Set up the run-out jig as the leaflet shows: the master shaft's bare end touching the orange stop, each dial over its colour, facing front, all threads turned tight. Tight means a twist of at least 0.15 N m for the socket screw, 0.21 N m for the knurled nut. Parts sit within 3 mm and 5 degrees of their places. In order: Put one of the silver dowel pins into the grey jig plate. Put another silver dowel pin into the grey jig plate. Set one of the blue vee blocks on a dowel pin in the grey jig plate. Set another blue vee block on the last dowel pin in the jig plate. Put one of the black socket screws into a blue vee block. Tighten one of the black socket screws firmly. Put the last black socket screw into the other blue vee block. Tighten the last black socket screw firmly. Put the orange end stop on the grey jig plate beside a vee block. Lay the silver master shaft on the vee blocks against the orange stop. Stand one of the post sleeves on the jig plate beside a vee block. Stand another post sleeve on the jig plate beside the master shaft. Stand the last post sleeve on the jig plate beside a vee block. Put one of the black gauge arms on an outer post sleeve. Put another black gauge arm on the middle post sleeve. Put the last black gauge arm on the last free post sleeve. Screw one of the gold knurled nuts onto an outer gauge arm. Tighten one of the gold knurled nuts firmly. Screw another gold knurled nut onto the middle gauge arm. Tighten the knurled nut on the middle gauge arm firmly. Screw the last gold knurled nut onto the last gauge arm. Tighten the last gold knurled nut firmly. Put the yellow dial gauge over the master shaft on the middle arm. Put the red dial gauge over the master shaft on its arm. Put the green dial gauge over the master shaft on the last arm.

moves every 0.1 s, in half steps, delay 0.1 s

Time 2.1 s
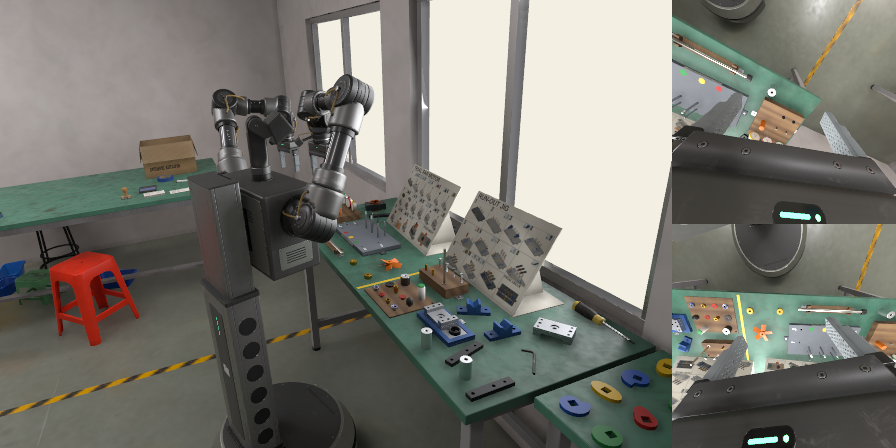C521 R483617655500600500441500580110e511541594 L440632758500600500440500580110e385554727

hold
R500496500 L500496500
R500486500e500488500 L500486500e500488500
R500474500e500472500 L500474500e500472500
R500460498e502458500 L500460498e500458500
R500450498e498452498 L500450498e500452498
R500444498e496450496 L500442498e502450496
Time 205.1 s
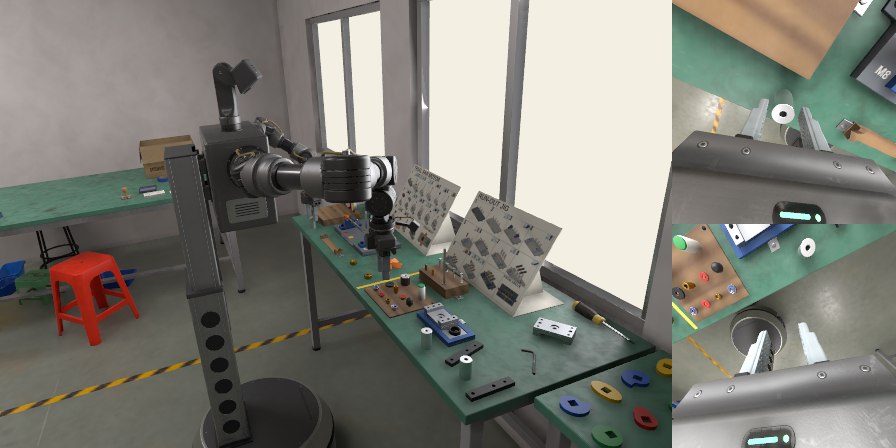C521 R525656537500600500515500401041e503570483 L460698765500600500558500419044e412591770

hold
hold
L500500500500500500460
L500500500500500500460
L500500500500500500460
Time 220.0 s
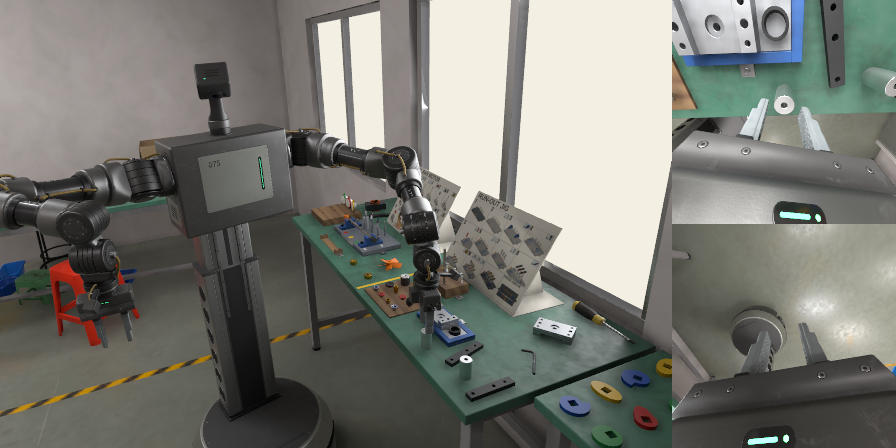C521 R366656473500600500409500459041e309570479 L552693522500600500510500401043e543594575

L500532500
L500524502
L500510500
hold
hold
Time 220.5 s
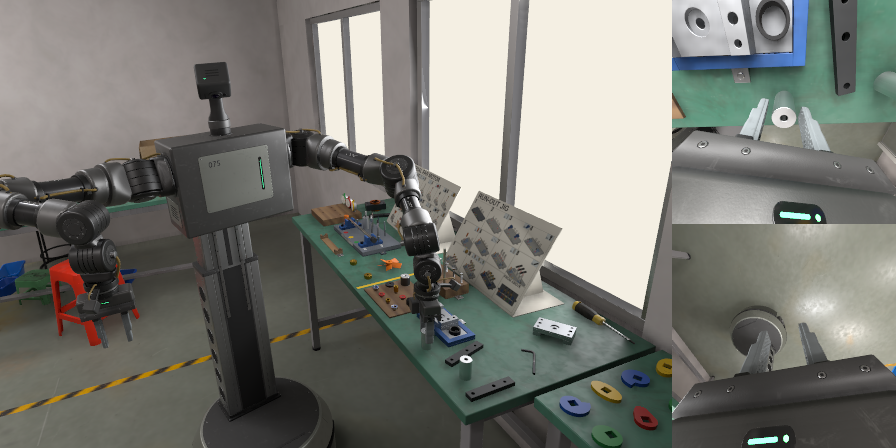C521 R366656473500600500409500459041e309570479 L552699522500600500510500401043e541597574

L500500500500500500460
L500500500500500500460
L500500502500500500460
L500500502500500500465
hold
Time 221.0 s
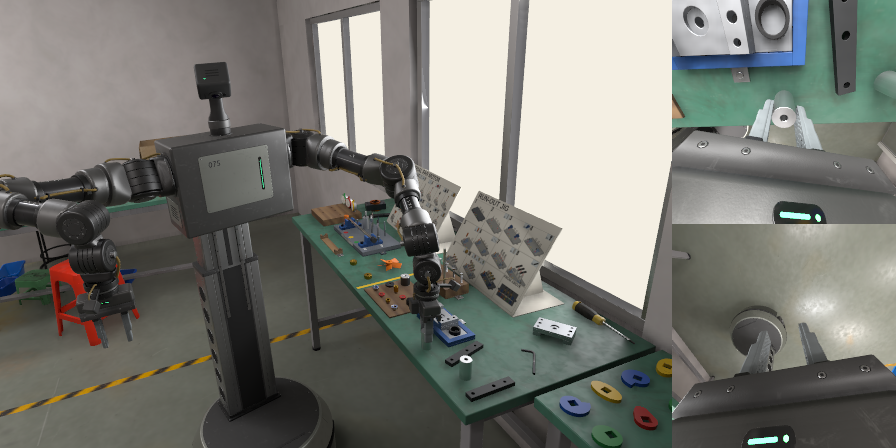C521 R366656473500600500409500459041e309570479 L552699522500600500510500401029e541597574

hold
L500496500
L500478500
L500454500
L500424500
L500400502
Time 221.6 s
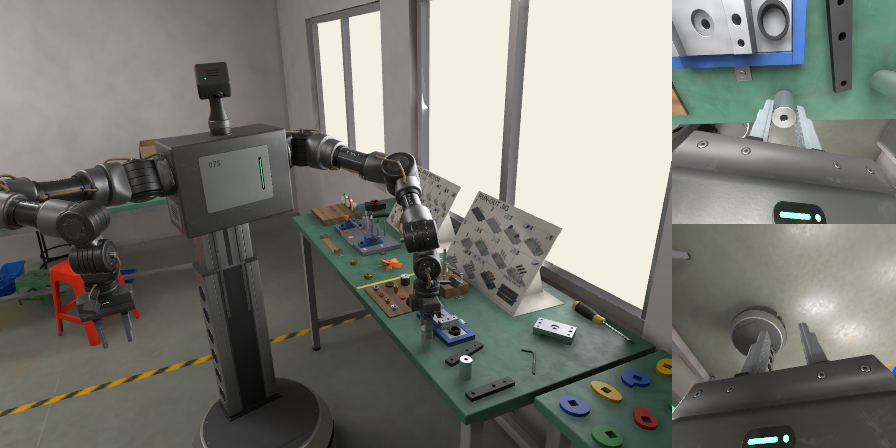C521 R366656473500600500409500459041e309570479 L552693522500600500510500401029e544592576

L502388504
L503388512
L505390524500502500500
L512396537e522422549
L517408557500504500500e523420561
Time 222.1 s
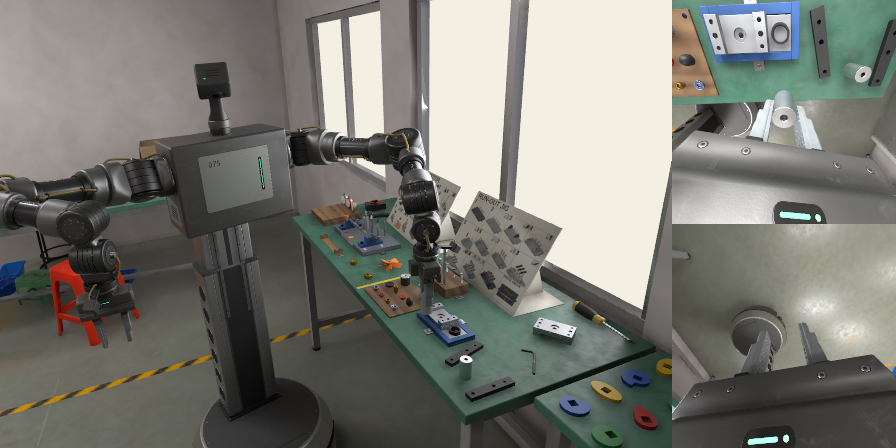C521 R366656473500600500409500459041e309570479 L553666525501600499509499400029e549574584

L522418575500506502500e526428575
L525440591502508502500e531452591
L529458599502508502500e531470597
L529478597502506500500e527484593
L526488587500506500500e522492587
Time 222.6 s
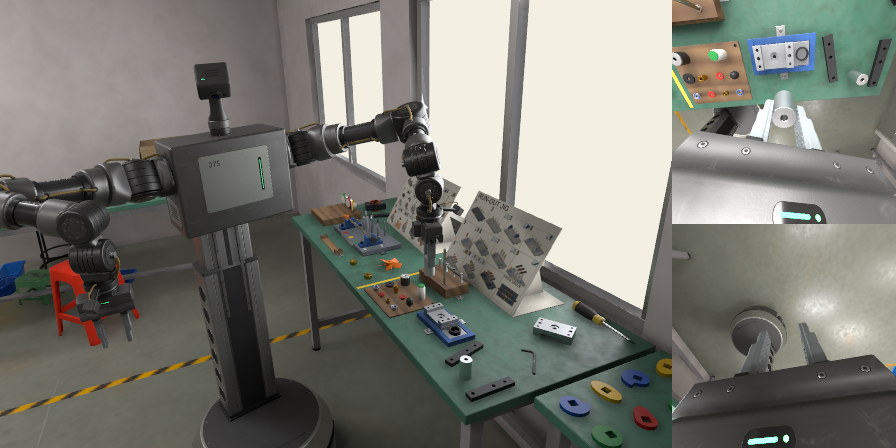C521 R366656473500600500409500459041e309570479 L559650546500600500504500400029e556562606

L517496565500506500500
L512498541
L505498520
hold
hold
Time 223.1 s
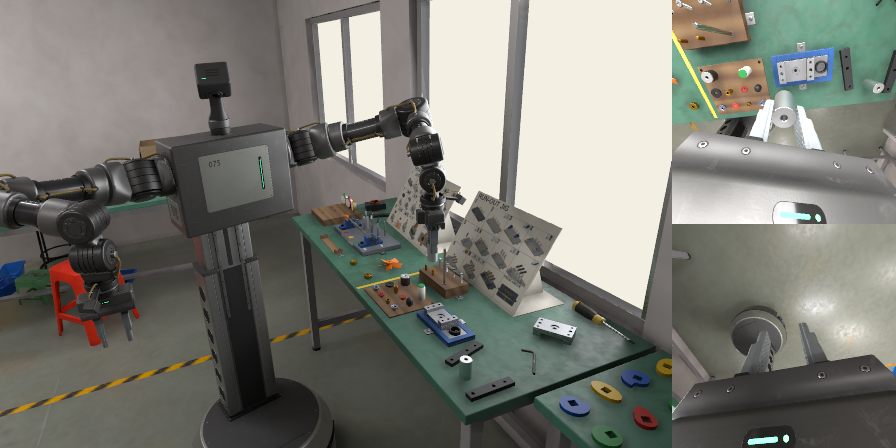C521 R366656473500600500409500459041e309570479 L562649558500600500501500400029e559562616

L500500500
hold
hold
hold
B500500505
B500500515
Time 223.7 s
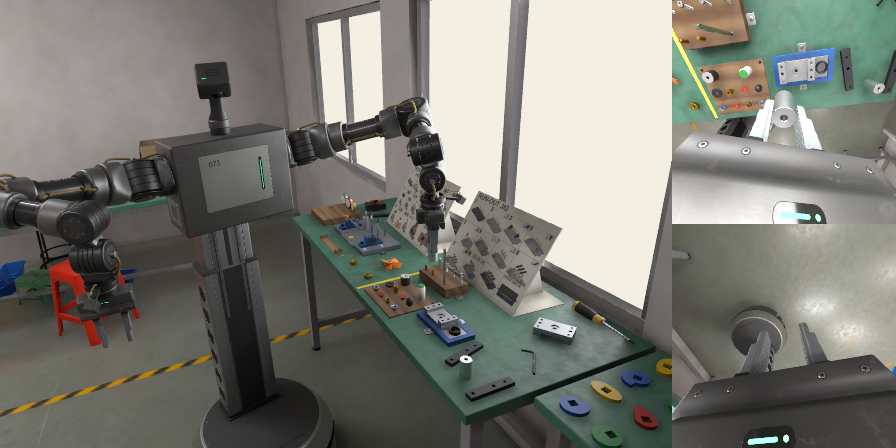C521 R367656473500600500409500459041e309570479 L562649559500600500501500400029e559562617

B500500527
R504498502 L502500504 B500500537
B500500547
L502500504 B500500556
R502500500 B500500564
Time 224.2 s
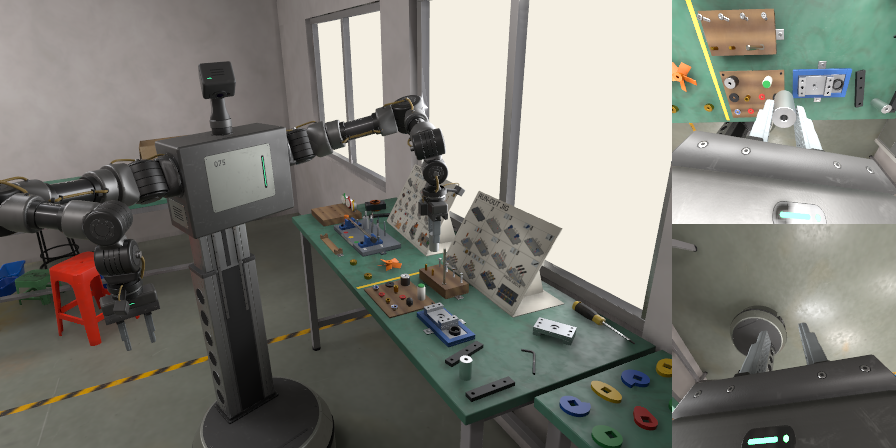C521 R387656469500600500416500446041e329570467 L568649582500600500515500401029e556562639

L500498502 B500500572
B500500577
L500500504 B500500580
B500500583
B500500583
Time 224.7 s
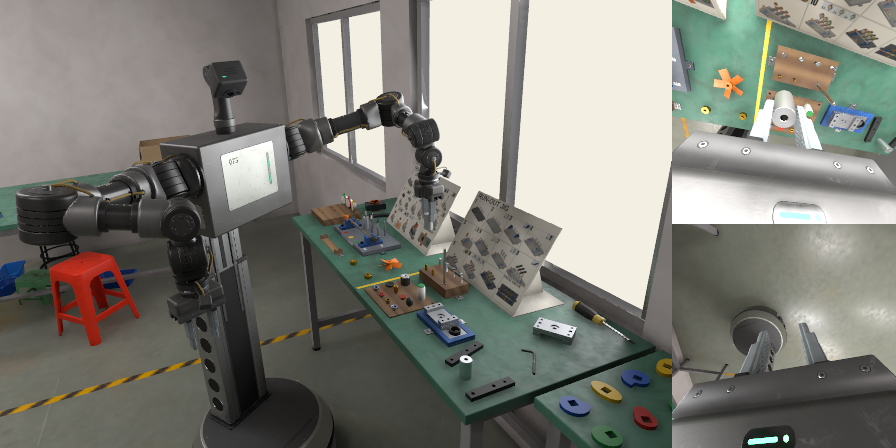C521 R427656470500600500434500425041e372570452 L569649629500600500542500409029e542562680

B500500581
B500500578
B500500575
B500500569
B500500562
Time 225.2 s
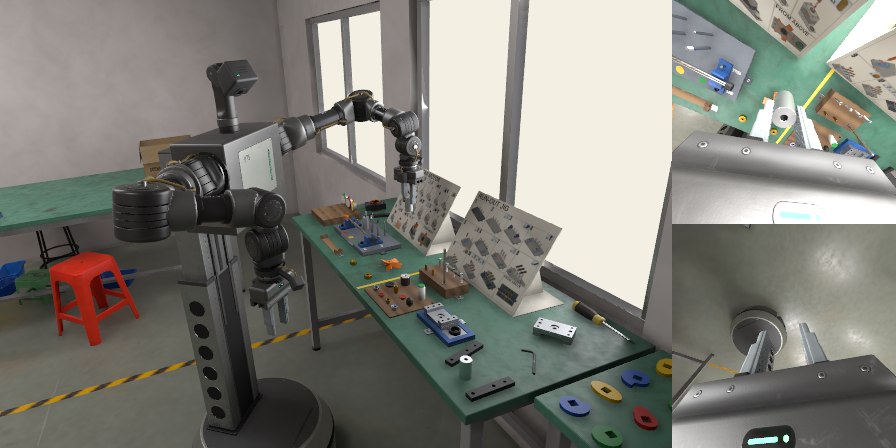C521 R464656482500600500457500409041e417570449 L557649674500600500566500425029e517562716

L500498498 B500500555
B500500545
R498500498 B500500535
L500498496 B500500524
B500500514
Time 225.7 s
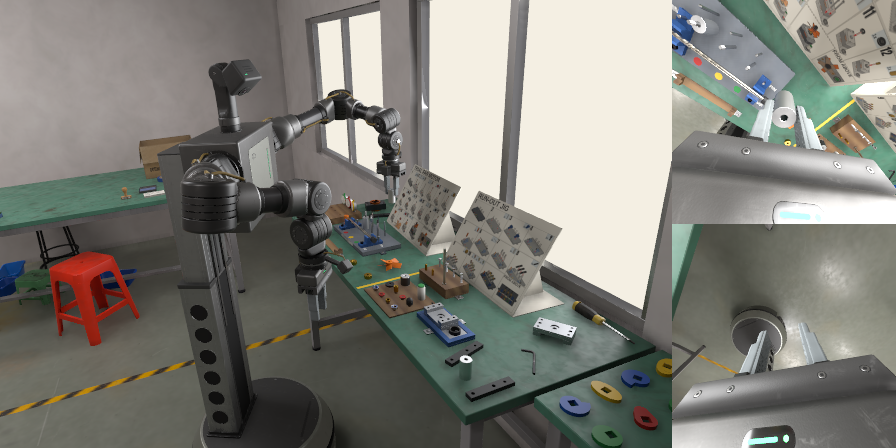C521 R483656493500600500472500404041e442570453 L546649697500600500576500436029e499562732

R496500496 L502498496
hold
hold
hold
hold
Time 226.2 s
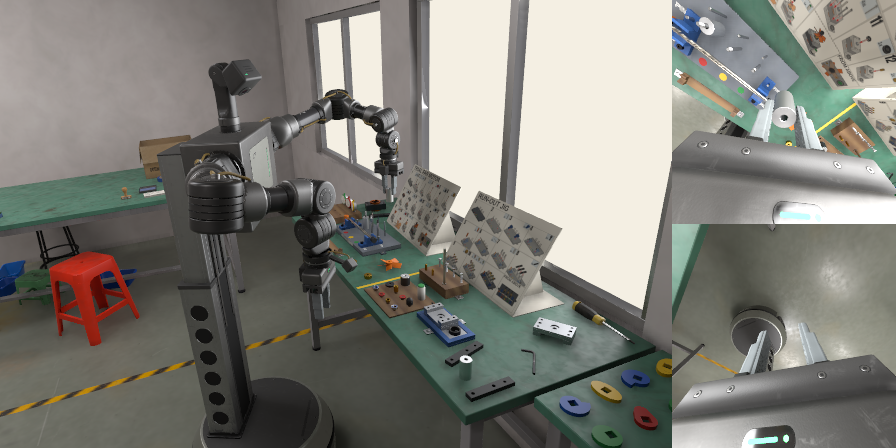C521 R484656493500600500473500404041e442570453 L545649698500600500577500436029e498562732

hold
L489500517
L476498535500502500500
L461498560500504500500
L450502579500506500500
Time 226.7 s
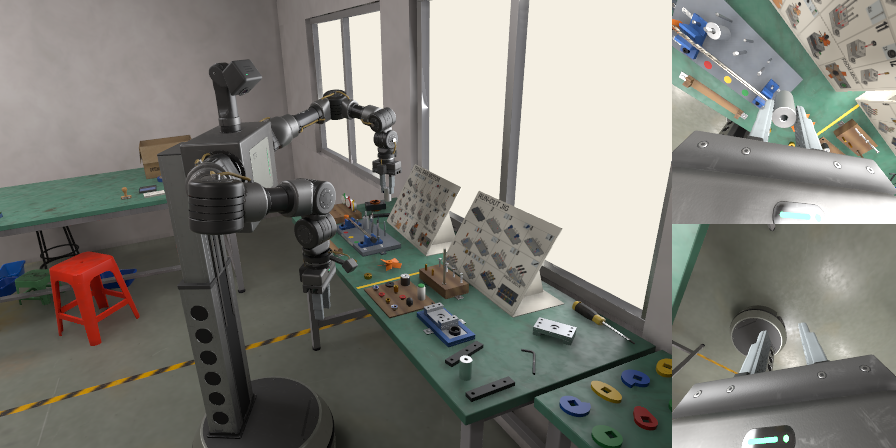C521 R484656493500600500473500404041e442570453 L541649704500600500576500435029e494563738

L444512587500506500500
L444526585500506502500
L450548573
L461570558500504500500
L476580537e479534519
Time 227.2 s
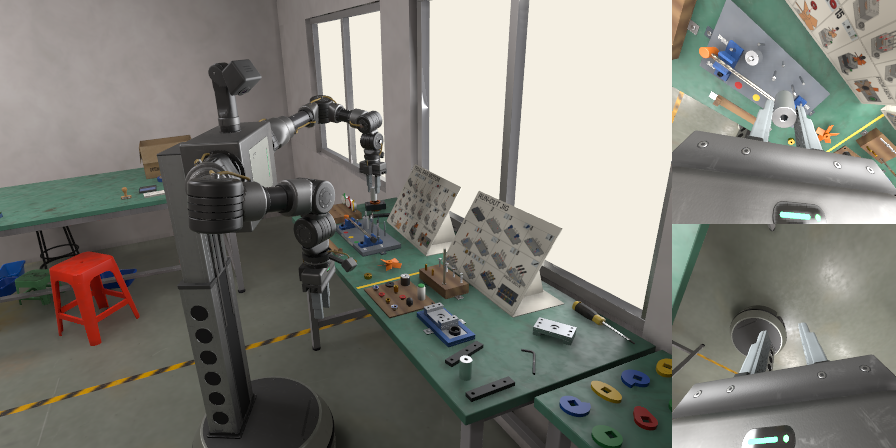C521 R484656493500600500473500404041e442570453 L529658723500600500573500432029e479570751

L487576521
L494558506
L498538502500500500500
L500516498
hold
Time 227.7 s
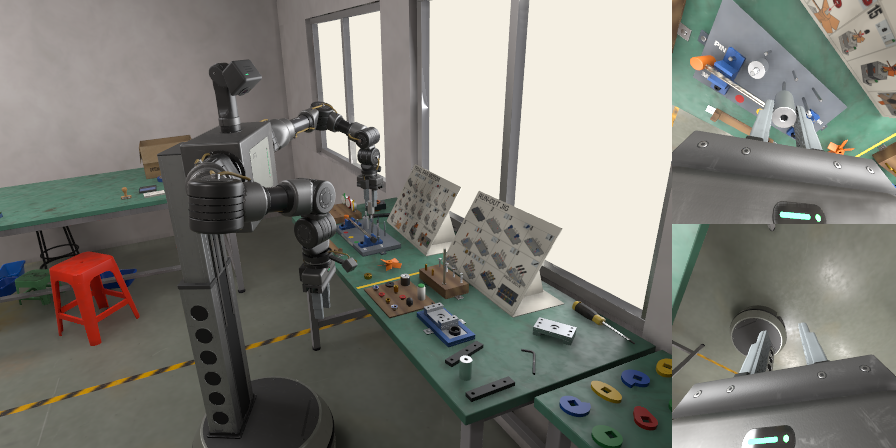C521 R484656493500600500473500404041e442570453 L527671726500600500573500431029e479575752

hold
L500500500
hold
L500504500
L500512500
L498520500
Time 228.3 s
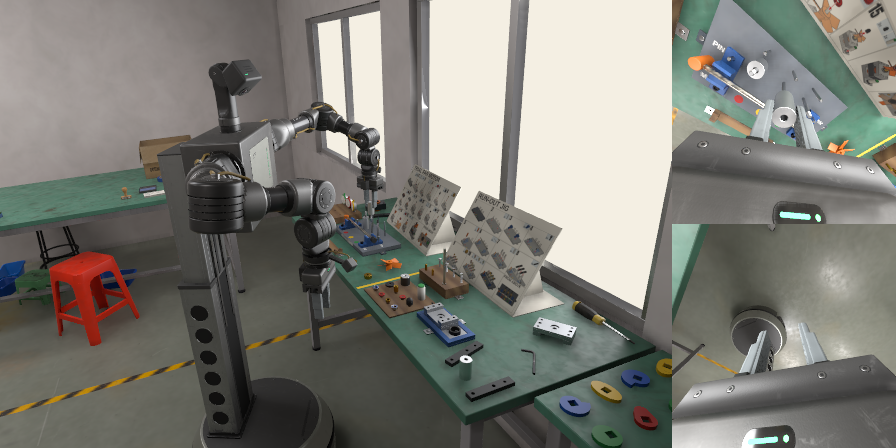C521 R484656493500600500473500404041e442570453 L527672726500600500573500431029e479576752

L500522500e502522500
L500516500
hold
hold
hold
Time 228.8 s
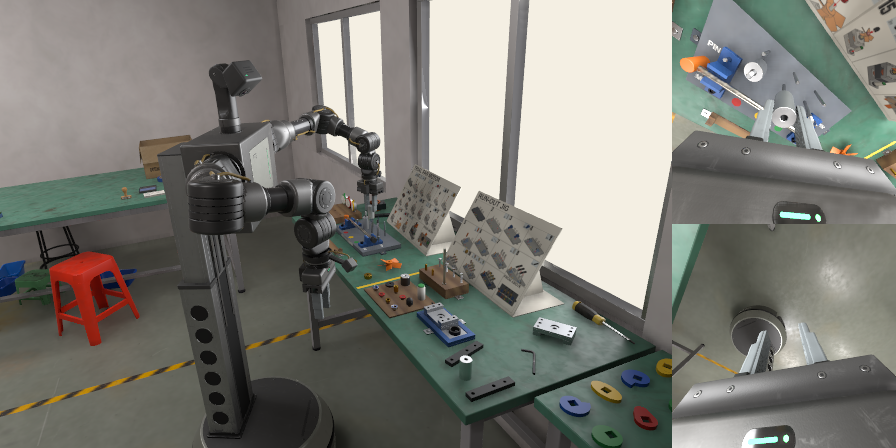C521 R484656493500600500473500404041e442571453 L527676726500600500573500431029e480579752

L500514500
L500534500
L500554500
L500564500
L500562500e510538492
L500552500
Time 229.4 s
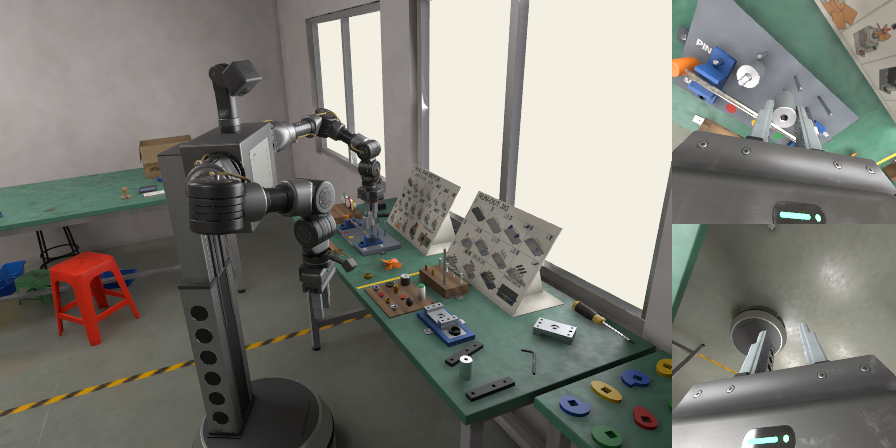C521 R484656493500600500473500404041e442570453 L527687726500600500573500431029e483585750

L500538500
L500524500
L500512500
hold
hold
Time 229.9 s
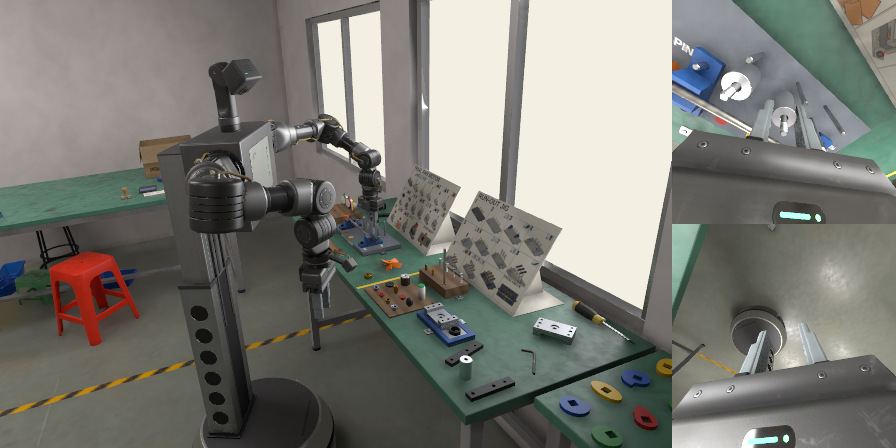C521 R484656493500600500473500404041e442570453 L527694726500600500573500431029e484589749

hold
L500504500500500500510
L500504500500500500508
hold
hold
L500496500
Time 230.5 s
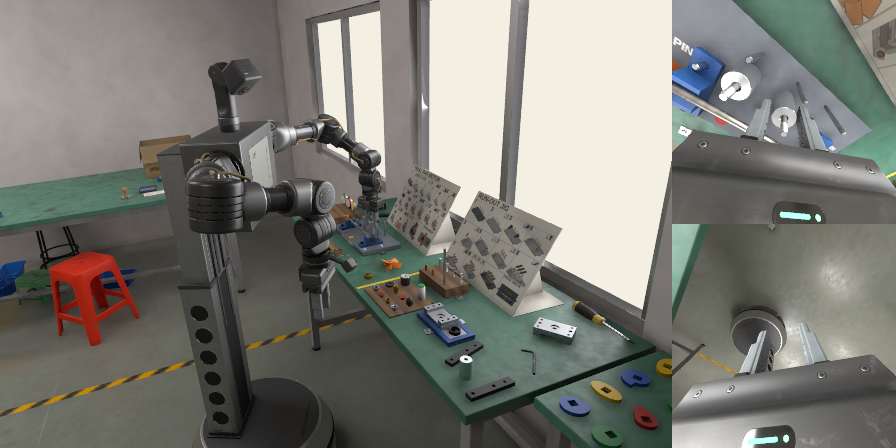C521 R484656493500600500473500404041e442570453 L527695726500600500573500431037e484589749

L498476500
L498452500
L500422500
L502400498
L505390488
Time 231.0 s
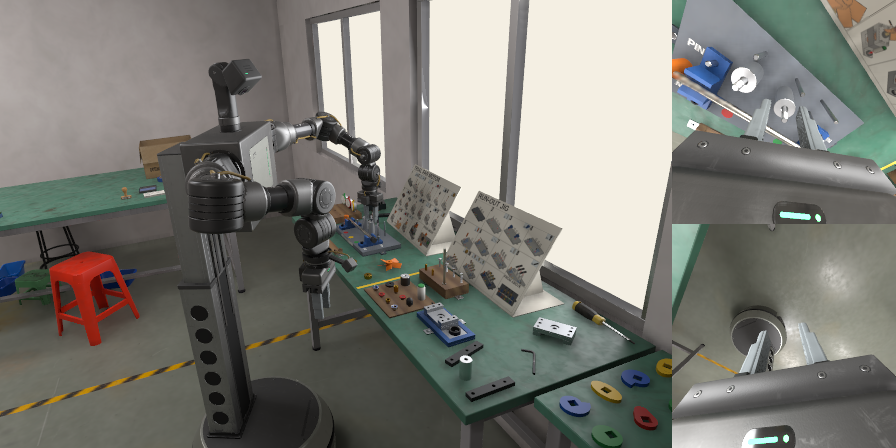C521 R484656493500600500473500404041e442570453 L527683726501600500573499431037e480583752

L511392475500500502506
L522404453e525444479
L531422432500502502500e546442462
L542446412e563454447
L545470402500502500500e571468436
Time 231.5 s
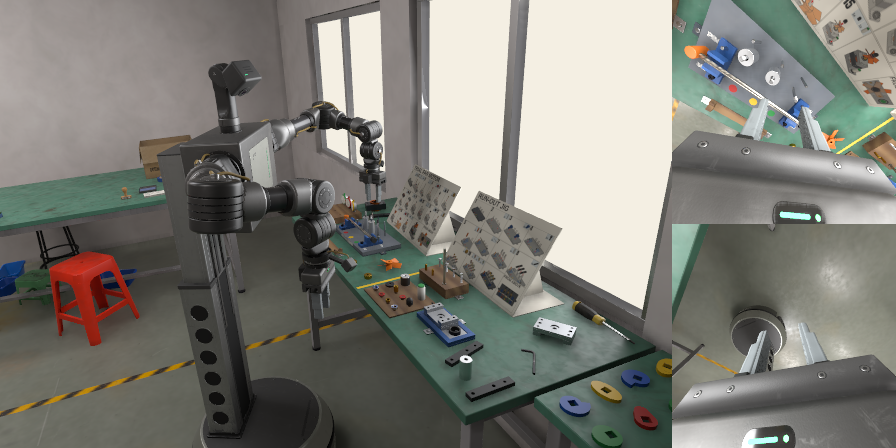C521 R484656493500600500473500404041e442570453 L532660715500600500572500431043e486571746

L543490404500502500500e569484434
L538496418500502500500e559482437
L529498438e545478446
L518498459
L509498480
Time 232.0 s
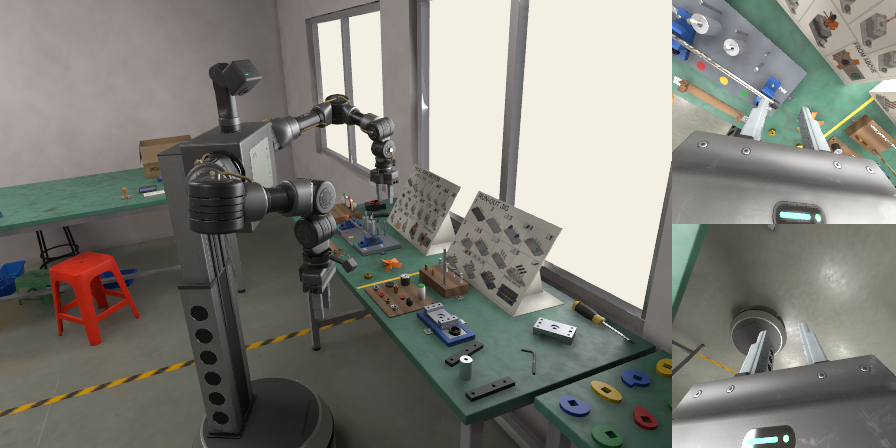C521 R484656493500600500473500404041e442570453 L541657695500600500571500430043e500566732

hold
hold
hold
hold
hold
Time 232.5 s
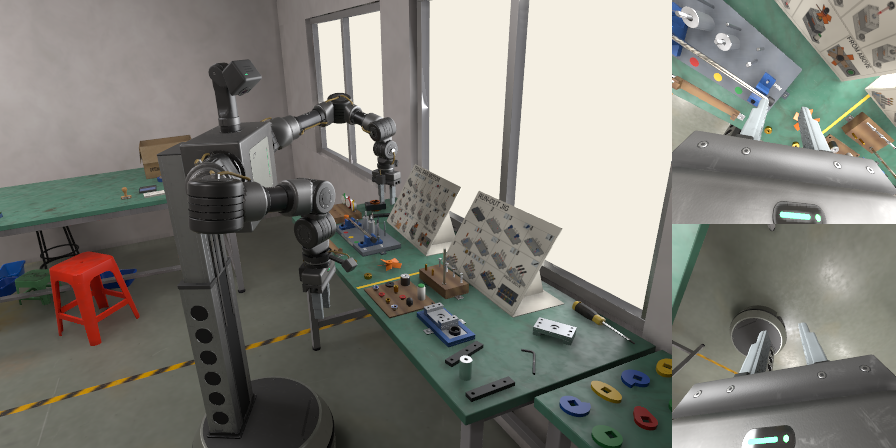C521 R484656493500600500473500404041e442570453 L542657693500600500571500430043e500566731

hold
B500500492
B500500479
R498500498 L500500498 B500500462
B500500449
L500498494 B500500436
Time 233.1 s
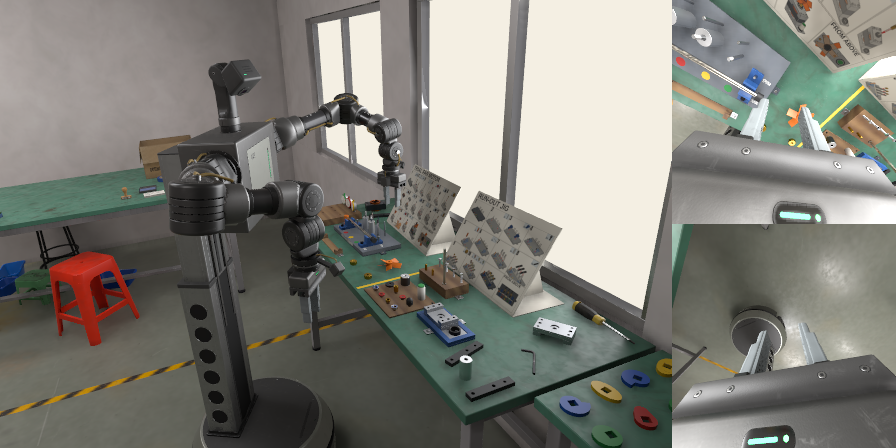C521 R472656486500600500464500407041e427570450 L550658680500600499564500423043e511566721

R496502496 L500498494 B500500430
L500500498500502500500 B500500427
B500500427
R500498502 L500500502 B500500429
B500500437
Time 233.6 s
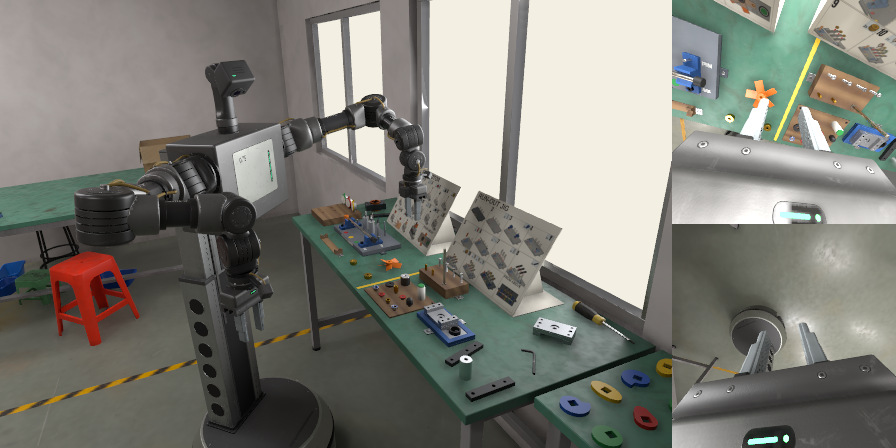C521 R437656472500600500441500420041e384571450 L563657639500600500541500409043e537566689

B500500448
L500500502 B500500461
R502498502 L500500504 B500500476
R504498504 L500500506 B501500489
R506498504 L500500506500498500500 B507500488
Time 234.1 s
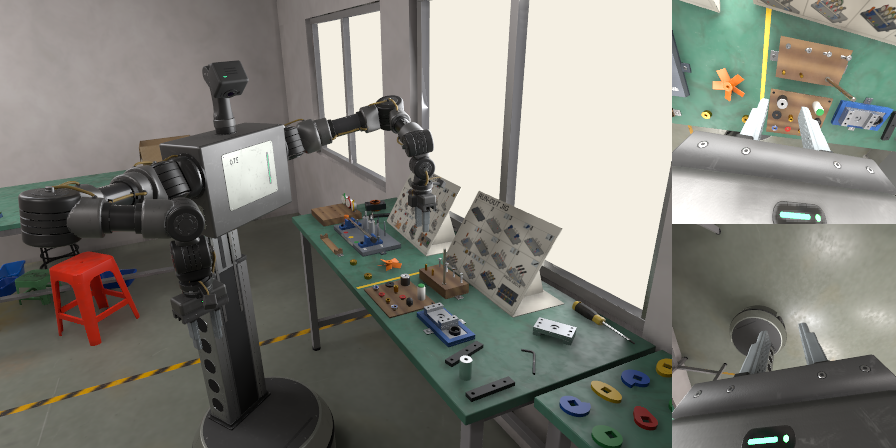C521 R419656469500600500431500428041e364570453 L565657618500600500529500404043e546566672

L502502504 B518500476
R502502496 L504502496 B529499458
R501506490 L505504488 B538498445
B546497435
R498502496 B551497430
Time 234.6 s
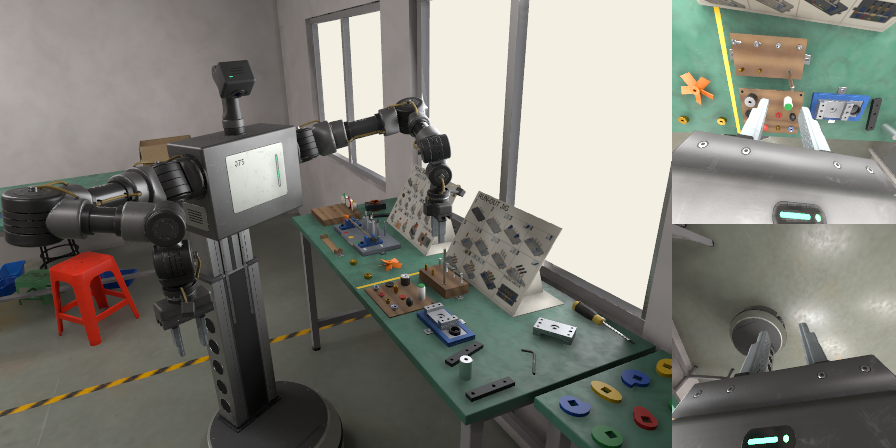C521 R410656459500600500420500440041e353570452 L577657583500600500515500401043e567566639

L500500498 B551497429
L498498502500502500500 B550497428
B545497435
B539498444
B529498458
